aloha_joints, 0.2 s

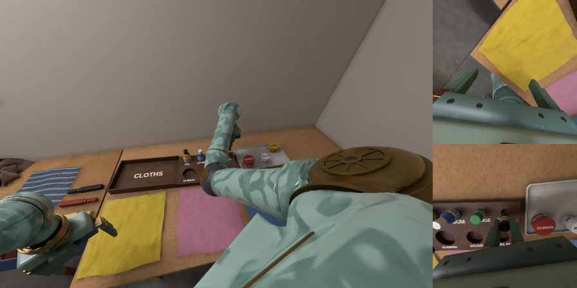R joints 52 -9 56 87 86 135 96, 461 -447 89, 0 0 -100, -41 -91 0, 20. L joints 83 36 -93 111 108 -102 107, 417 131 135, 0 0 -100, -1 -100 0, 110. Torso joints 359. Base. Head -43 43. Camera 119 -57 601, 54 -50 -68, -68 -73 0
[1.449, 0.630, -1.616, 1.943, 1.884, -1.775, 1.870, 1.00, 0.910, -0.153, 0.975, 1.526, 1.498, 2.364, 1.673, 0.18, 0.359, 0.000, 0.000, 0.000, -0.750, 0.749]

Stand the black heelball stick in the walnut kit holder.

[1.449, 0.631, -1.616, 1.943, 1.884, -1.775, 1.870, 1.00, 0.885, -0.146, 0.970, 1.508, 1.554, 2.328, 1.715, 0.15, 0.359, 0.000, 0.000, 0.000, -0.749, 0.750]
